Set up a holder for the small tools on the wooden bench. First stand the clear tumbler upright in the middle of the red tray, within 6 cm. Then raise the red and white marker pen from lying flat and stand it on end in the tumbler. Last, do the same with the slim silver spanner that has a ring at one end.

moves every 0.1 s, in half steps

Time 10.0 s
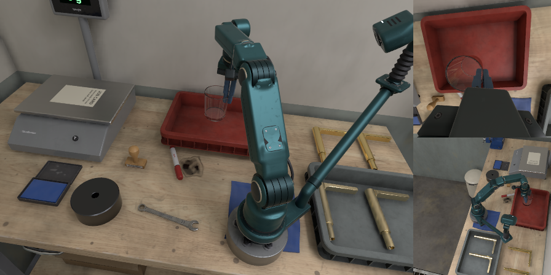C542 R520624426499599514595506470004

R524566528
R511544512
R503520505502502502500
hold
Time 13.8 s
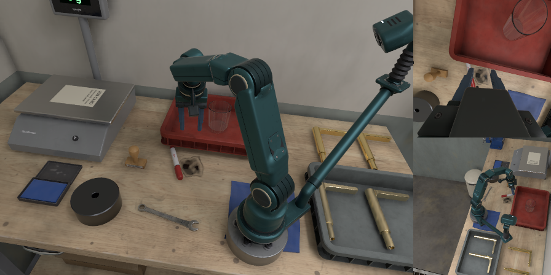C542 R491634399499598518600500504040

R456556370500454500500
R472568400498464500500
R483574434498474500500
R491558467
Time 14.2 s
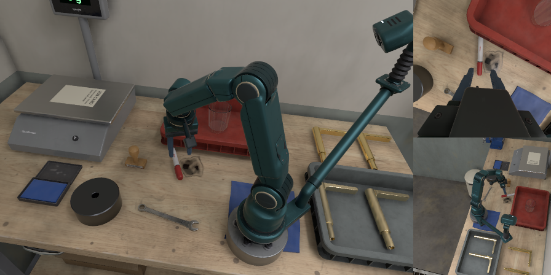C542 R485642384496598518597500523040

hold
R499514494
hold
hold
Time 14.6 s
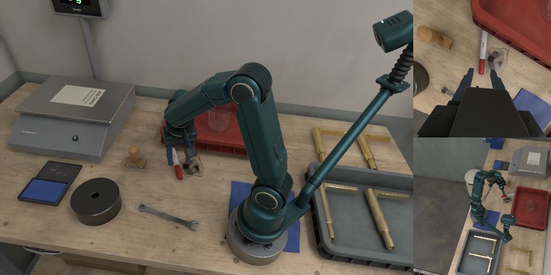C542 R485648381495598517596500528040

hold
R499524504
R497544507500502500500
R498560509
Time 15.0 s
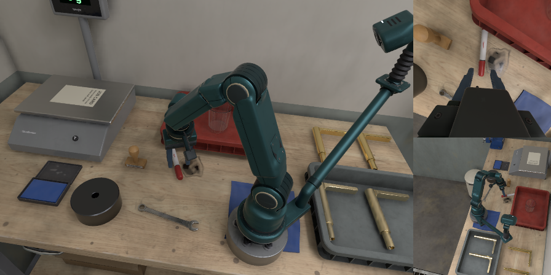C542 R484651381495598517596500527040

R498562509
R498556509
R498546509
R499530506
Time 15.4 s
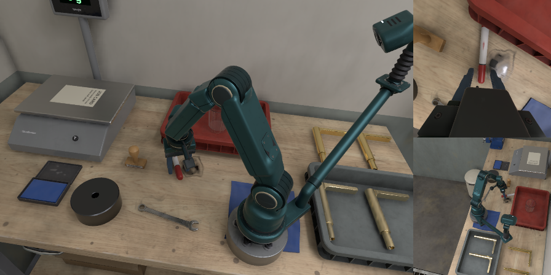C542 R484660383496598517596500527040

hold
hold
R500502500
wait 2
R500500500500500500460
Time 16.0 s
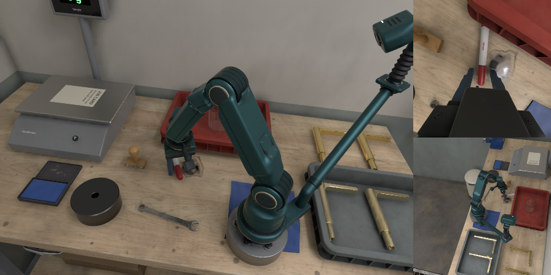C542 R484661383495598517596500527040

hold
hold
hold
R500498500
R498490498489502496500
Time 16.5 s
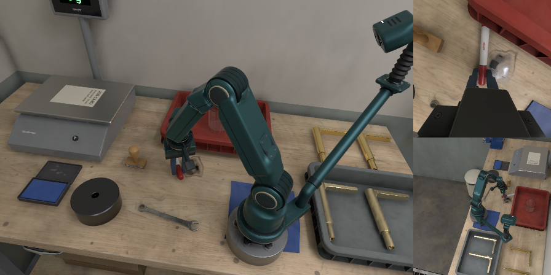C542 R484661383495598517596500527019

R496478493478502492500
R493470487467502490500
R490466480464500491500
R487470474466498494500
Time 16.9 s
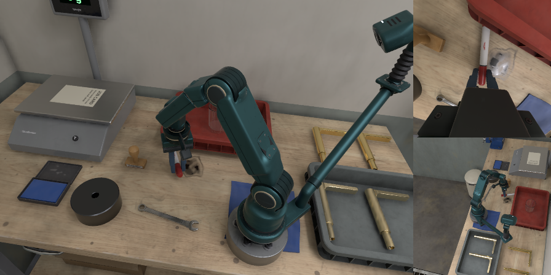C542 R483657382500600503597499525019

R484476473475498497500
R486484470484498499500
R488490470
R491496475
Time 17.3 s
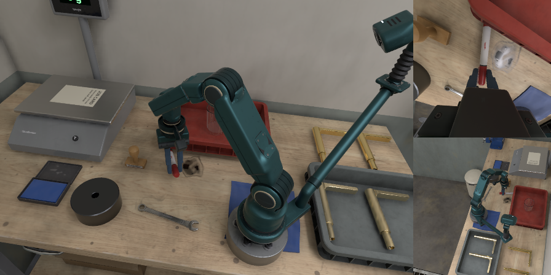C542 R481654377502600492597500526019

hold
hold
hold
hold
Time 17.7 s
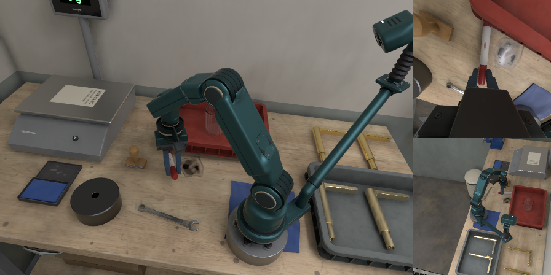C542 R481654376502600492597500526019

R496486503485498495500
R495474507470498492500
R492464510457500488500
R492460510453500489500
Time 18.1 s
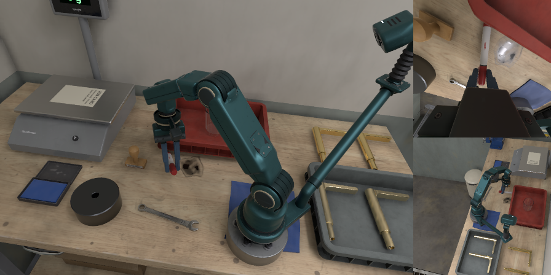C542 R480651376507597477597499526019

R489462504455500491500
R487466496460498492500
R487476486470498494500
R490484480481500496500
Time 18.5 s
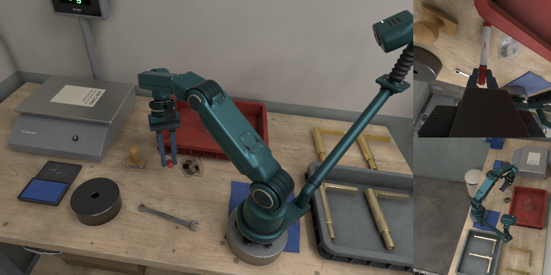C542 R478646376512590458596500527019

R493492483489500498500
R496496489
hold
hold
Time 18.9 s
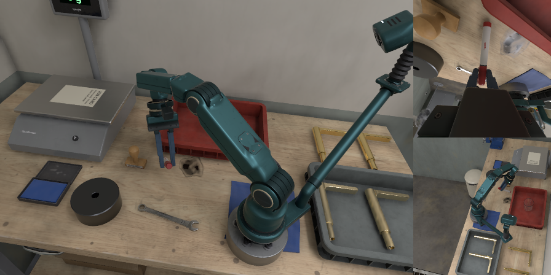C542 R477645374512588455596500527019

hold
R498476500
R499450504502498500500
R504418511506494501500
R513400522513488502500
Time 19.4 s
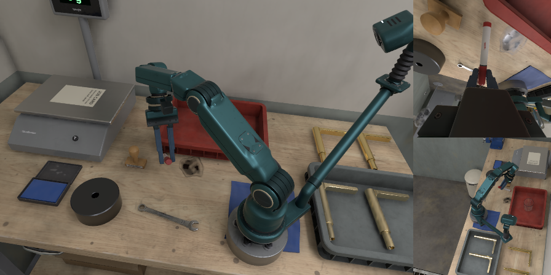C542 R477639374512589456596500527019

R523400536523478502500
R532408547529472500500
R539420553535466499500
R542428559536464497500
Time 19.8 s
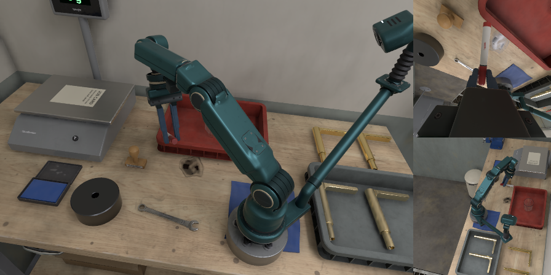C542 R481624381516594470592497539019

R547432560536462495500
R549434560535462491500
R551436559534462487500
R552438559533462483500
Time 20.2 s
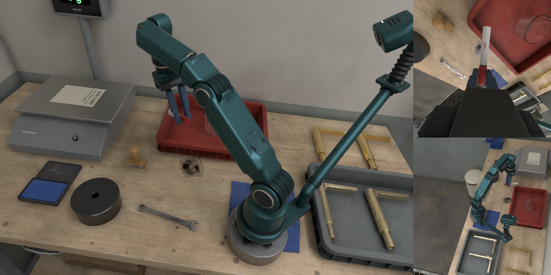C542 R488614390523597492582485555019

R554438559531462480500
R556440556527462474500
R556444554523462471500
R555448552518464466500
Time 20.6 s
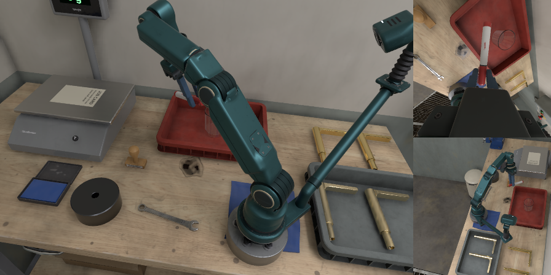C542 R497605399534593512566467567019

R555452550513466463500
R552456547508468460500
R549462543506468458500
R547466540502470457500
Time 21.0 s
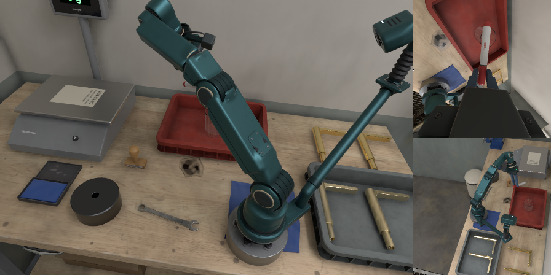C542 R504599406546585524548453574019

R542472538497472454500
R540476535495476454500
R535480534491478453500
R531486531489478453500
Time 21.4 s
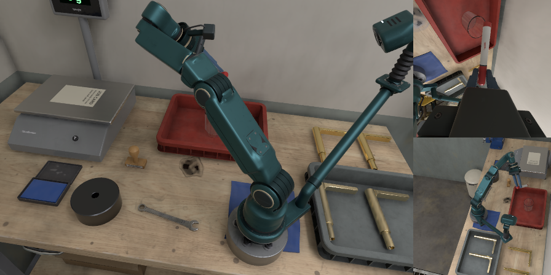C542 R511594412563571531522445581019

R526492529487480454500
R522498530484480452500
R520502531482482453500
R516508529480484453500
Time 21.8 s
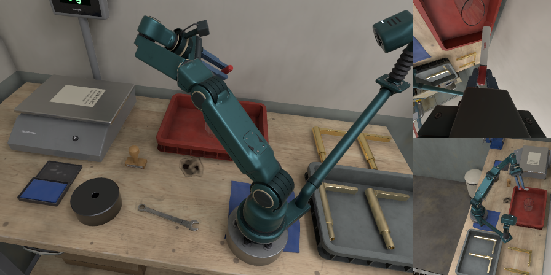C542 R515593417576556534499449586019

R514516528481484455500
R510524529479484455500
R507530527477484456500
R507536527475484458500
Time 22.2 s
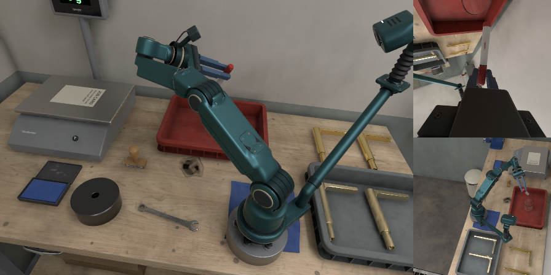C542 R517596421585540535481461590019

R507542525473484458500
R507546523474486462500
R504548520477486466500
R503546516480490473500
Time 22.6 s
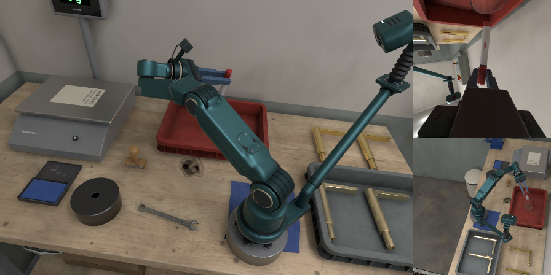C542 R518602424589527537468477592019

R502534510486492482500
hold
R500508502497498496500
hold
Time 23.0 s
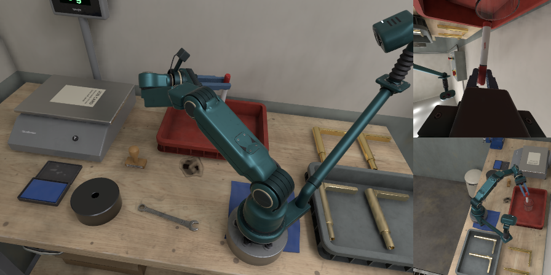C542 R518607426589521539463487592019

R500500500
hold
hold
R500530500
R500562500
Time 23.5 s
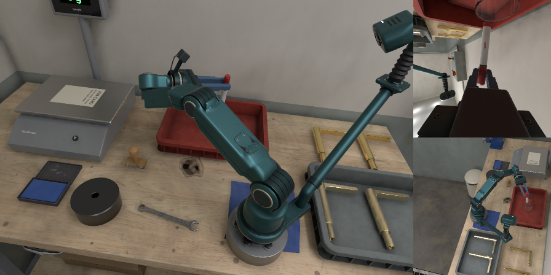C542 R518609426589521540462487592019

R500590500
R500600500
R500594500
R500582500
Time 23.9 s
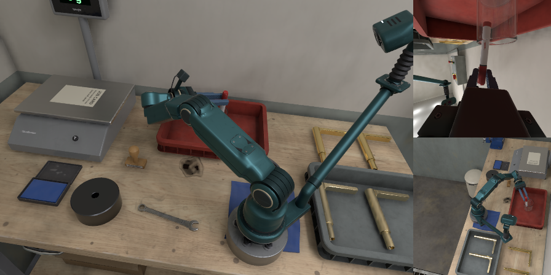C542 R518623426590520540462487592019

R500566500
R500552500
R500534500
hold
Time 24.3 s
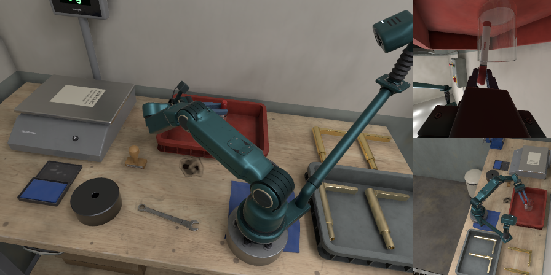C542 R518631426590521539463487592019

hold
hold
hold
R502500500500500500521
hold
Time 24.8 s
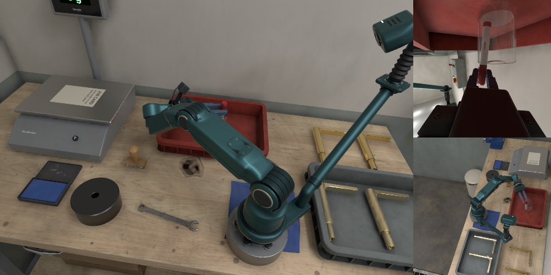C542 R518632426589521540462487592019

hold
hold
hold
hold
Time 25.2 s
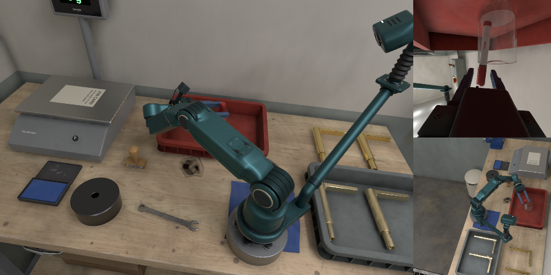C542 R519632426589521539462487592040

hold
R493498497
R471494487501500504500
R446492474500498512500
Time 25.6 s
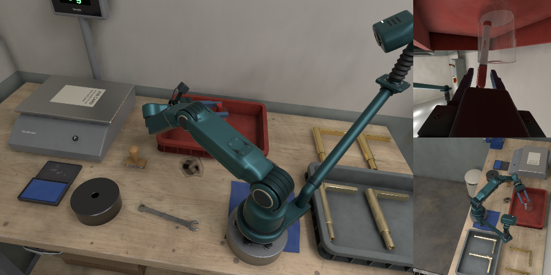C542 R518631426589521539463487592040

R429494459499494525500
R423498450499492537500
R427502441499492547500
R430506436498494551500
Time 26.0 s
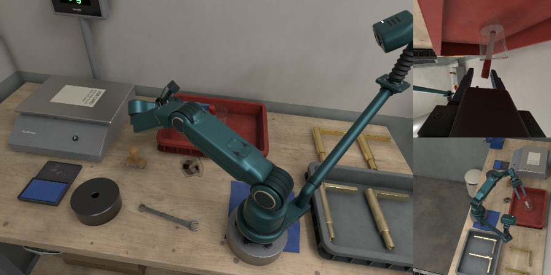C542 R507631419583535543462481590040

R437508429496496554500
R440510422494498554500
R444512413494502554500
R449514408492504555500
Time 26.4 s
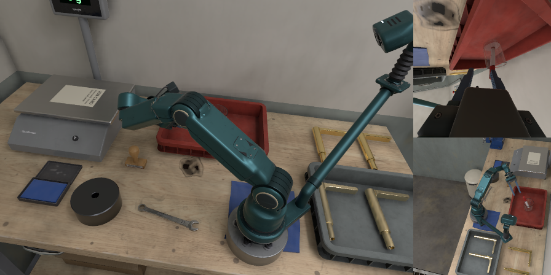C542 R497632407569558543467472590040

R454518401491508555500
R457520396488510553500
R460522390488512553500
R465522387486516552500
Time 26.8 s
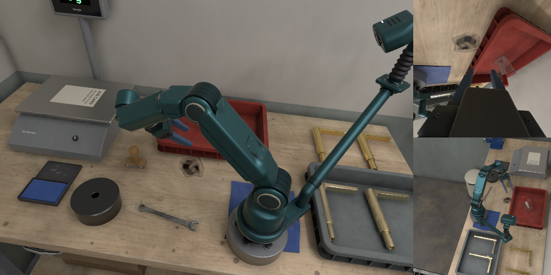C542 R491634394553575538477469592040

R471524383483518550500
R474526381483522548500
R480526380480524545500
R486528378478526543500
